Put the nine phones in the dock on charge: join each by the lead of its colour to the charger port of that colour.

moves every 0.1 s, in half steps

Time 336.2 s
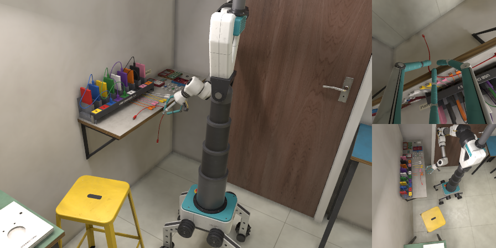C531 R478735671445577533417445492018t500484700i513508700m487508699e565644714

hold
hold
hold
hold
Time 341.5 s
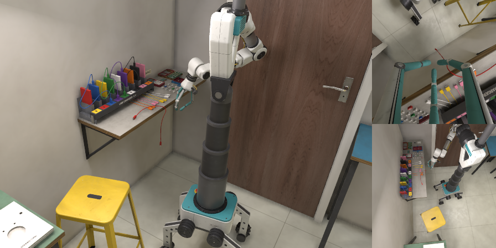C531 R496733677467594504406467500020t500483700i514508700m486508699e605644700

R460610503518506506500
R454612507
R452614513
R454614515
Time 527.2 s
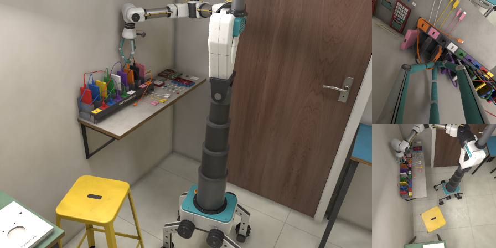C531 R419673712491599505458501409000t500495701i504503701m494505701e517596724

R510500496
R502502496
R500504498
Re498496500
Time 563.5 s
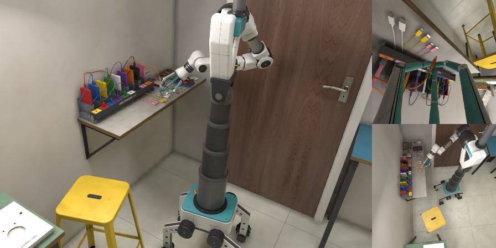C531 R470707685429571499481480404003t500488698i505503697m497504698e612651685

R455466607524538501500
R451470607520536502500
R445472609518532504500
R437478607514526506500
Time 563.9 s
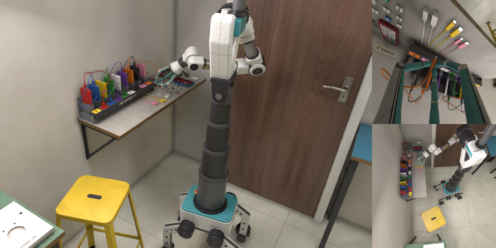C531 R462701705431569522461490408003t500488698i505503697m497504698e602660681

R432486602512522506500e418536506
R428496592510520504500
R432508580508516504500
R447522557506512502500
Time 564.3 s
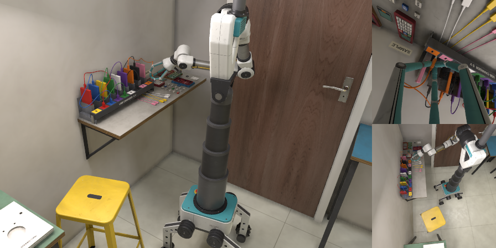C531 R451700723432565534451495413003t500488698i505503697m497504698e588665682

R467532533
R486526514
hold
hold
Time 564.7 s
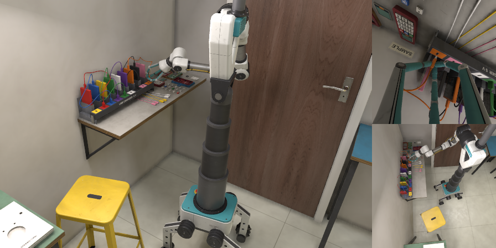C531 R446705728433565537449495414003t500488698i505503697m497504698e583667681

hold
hold
hold
hold
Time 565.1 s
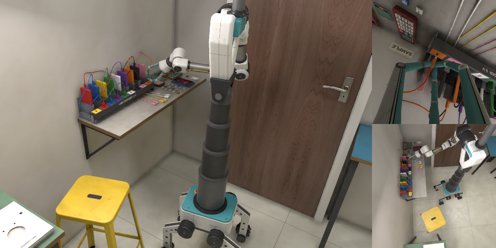C531 R446705728433565537449496414003t500488698i505503697m497504698e583667681

hold
hold
hold
hold
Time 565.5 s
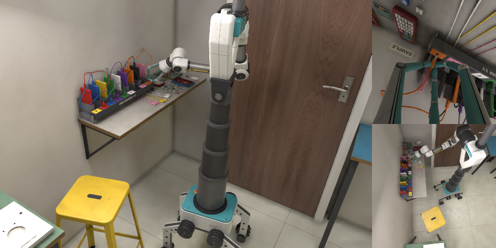C531 R446705728433565537449495414003t500488698i505503697m497504698e583667681

hold
R498504498
R496510498
R496514498
R498512498
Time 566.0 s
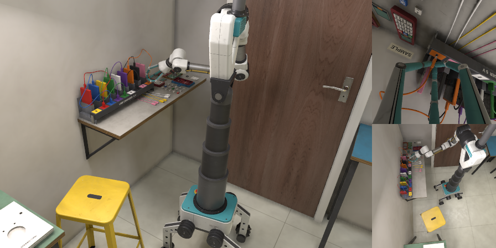C531 R446707728433565537449496414003t500488698i505503697m497504698e582668680

R500508498
R500504498
R504502496
hold
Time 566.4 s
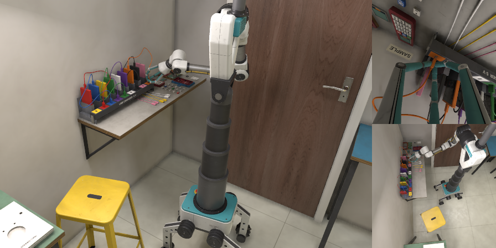C531 R446708728433564537449496414003t500488698i505503697m497504698e582668680

R504502496
R500502498
R500506498
R500506498
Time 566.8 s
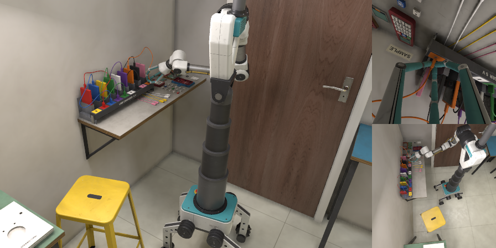C531 R446708728433564537449496414003t500488698i505503697m497504698e582668680

hold
R502506498
hold
hold
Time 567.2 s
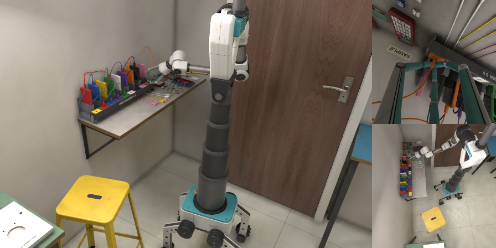C531 R446709728433564537449496414002t500488698i505503697m497503698e582668680

hold
R502508498t500524490i473484485m529479482
R502510498t500534484i463478476m539473472
R502514498t500535484i462477475m541473471
R502516498t500535484i462477475m541474471
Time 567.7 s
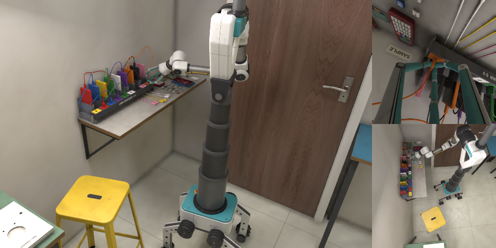C531 R446709728433564537449496414002t500489698i504504697m497504698e582668679

R502518498
R502520498
R502520498
R502520498
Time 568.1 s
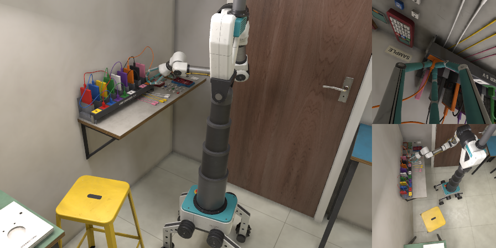C531 R446710728432564537449496414002t500489698i504504697m497504698e582669679

R502522498
R500524498
R500528498
R500530498t500534483
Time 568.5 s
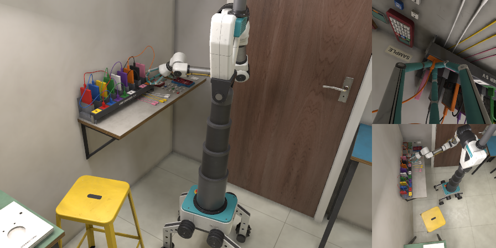C531 R446711728432563538449496414001t500489697i503504696m497504698e582669678

hold
Rt500534484
Rm542473471
hold
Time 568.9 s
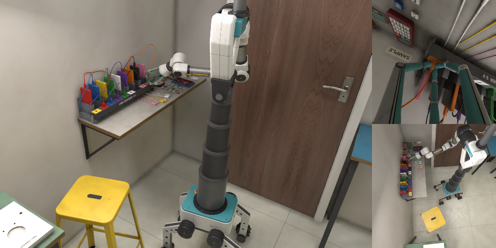C531 R446711728432563538449496414001t500490697i503505696m497504698e582669678

R500528498
hold
hold
hold
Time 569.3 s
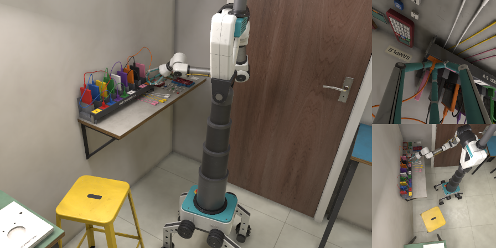C531 R446711728432563538449496414001t500490697i503505696m497505698e582669678

hold
R500518496
R500506496t500526489i471481483m533479480
R500498496t500509497i490493496m512492495
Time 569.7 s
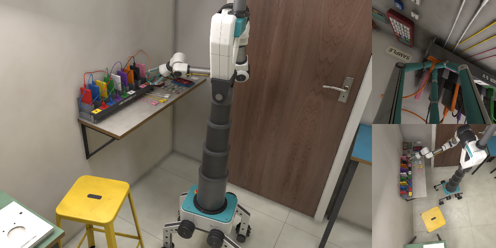C531 R446711728432563537449496414002t500490697i503505696m497505699e582669679

R500490496t500499500i500501500m499500500
R500490496t500499500i501501500m499500500
Rt500499500m499500500
R500492498t500499499i501500499m499500499
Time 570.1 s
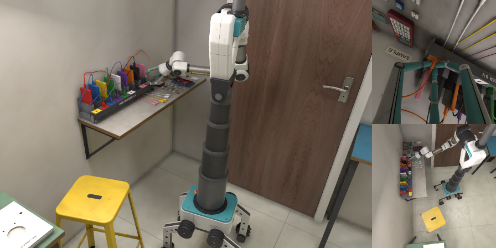C531 R446710728433565537449496414007t500487698i505506697m495506699e582668680

Rt500498499i501500499m498501499
hold
Rm499500500
Rt500502500
R504494496t500503500
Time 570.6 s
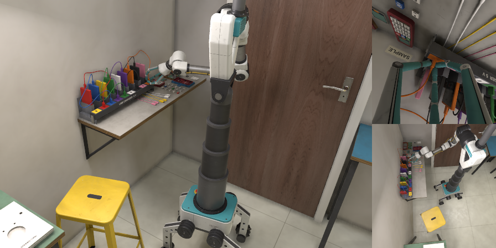C531 R446710728433565537449495414010t500485697i506507696m493507699e582668680

R514482490t500504500e514498494
R528468483t500493503i506500503m495500501e526492499
R541458467494500490500t500505499i493493498m512490495e528484517
R551454453489500476500t500518493i477485489m525484486e515474540
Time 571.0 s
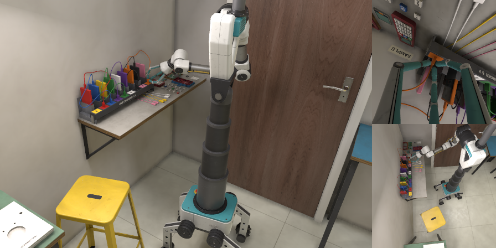C531 R449707726433565537449495414013t500484698i509506698m491506699e586667679

R552456435479500455500t500527489i468481483m532481482e478470566
R550464419471498437500t500494503i506506503m492507503e430472576
R534472401464496425500i504505503m494505503e378484569
R519482388460496421500t500497502i498501500m500502500e339492550
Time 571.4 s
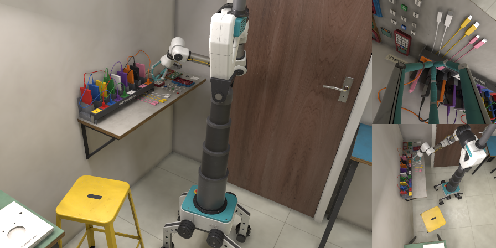C531 R459702713457587525448498415006t500488698i507504698m493503698e577664690

R495498382460496425500t500499502i504503502m496503502e323482544
R479518387462496431500e333466544
R472548419471498449500i505503502m495503502e381452551
R475574457483498468500e433450552
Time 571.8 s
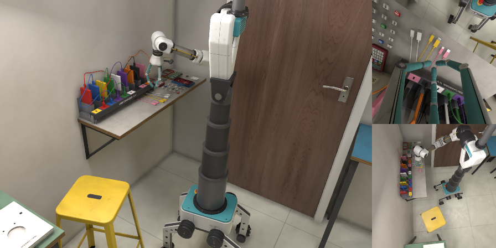C531 R459706693494600504449500414012t500487700i510506699m490506700e551660697

R484580486e473466535
R490568500496500496500
R494542502
hold
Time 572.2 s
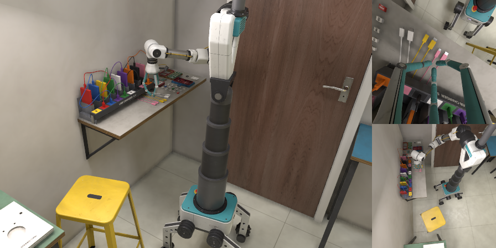C531 R457718692500600500449501414013t500487700i511506700m489506700e547656701

hold
hold
hold
R500516496500498500500
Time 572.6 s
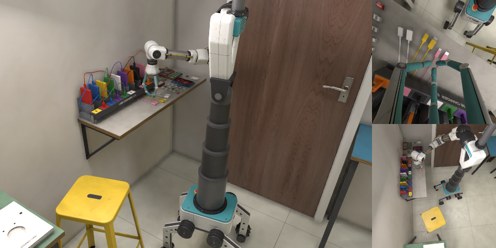C531 R456719692500600500449500414013t500487700i511506700m489506700e547656701

R500534496500494500500
R502544496
R502540496500494500500
R502534498
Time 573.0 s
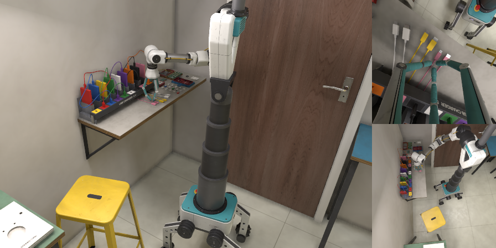C531 R457726692500600500452500412013t500487700i511506700m489506700e547657700

R500528498
R500518498
hold
hold
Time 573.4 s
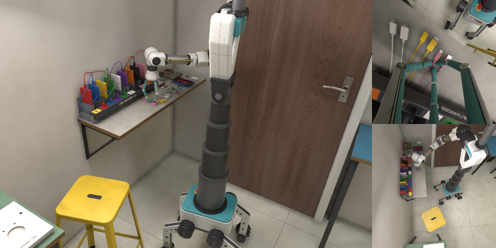C531 R456728692500600500452500412013t500487700i511506699m489506699e547657699

Rt500503500i498499500m502499500
Rt500505500i496498500m504497500
hold
Rt500505500i496498500m504497500
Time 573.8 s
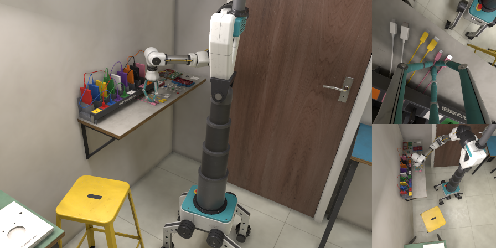C531 R456728692500600500452500412006t500490700i508505699m492505699e547657699

Rt500505500i496497500m504498500
Rt500506500i496497500m504497500
Rt500506500i496497500m505497500
Rt500507499i495496499m505497499
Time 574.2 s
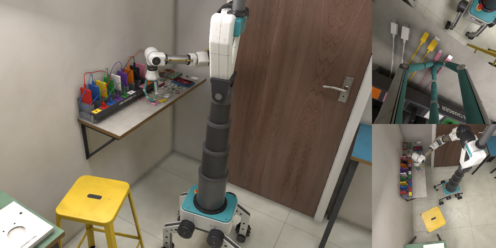C531 R456728692500600501452501412002t500492701i505504700m494504701e547657699

Rt500508499i495496499m506496499
Rt500504499i494496499m506496499
Rm506496499
Rt500508497i494496497m506496497
R502506494t500511496i490494495m510494495
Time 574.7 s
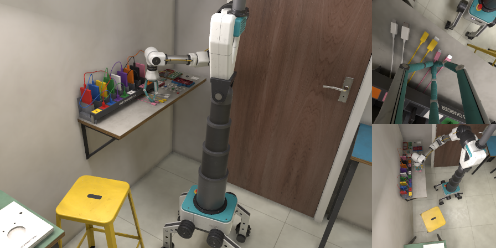C531 R456728692500600501452501412000t500491701i505503701m496502701e547657699

R506498492
R512488488
R516478486
R516470488
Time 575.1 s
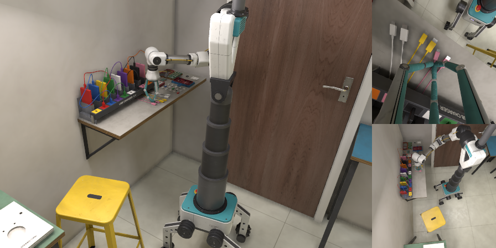C531 R458727691500600500452500412000t500492701i505503700m496503700e549657700

R512476492
hold
hold
hold
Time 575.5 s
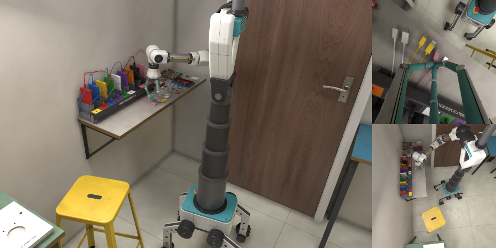C531 R459724690500600500452500412000t500492701i505503700m496503700e550657700

R492494484500512500500
R481492470500526500500
R467488449500546500500
R458488435500560500500
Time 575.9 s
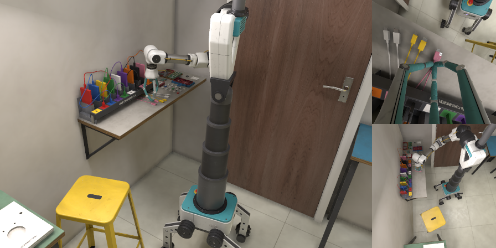C531 R456723687500600500442500419000t500492701i505503700m496503700e546659697

R452488421500568500500
R448490415500572500500
R448494409502574500500
R450500405502574500500
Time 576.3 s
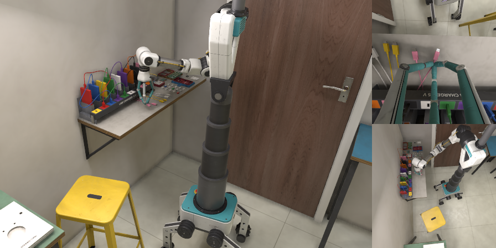C531 R446722671500600500411500454000t500492701i505503700m496503700e537666684

R450502403500572500500
R452504403500572500500
R452504405500572500500
R452504403500572502500
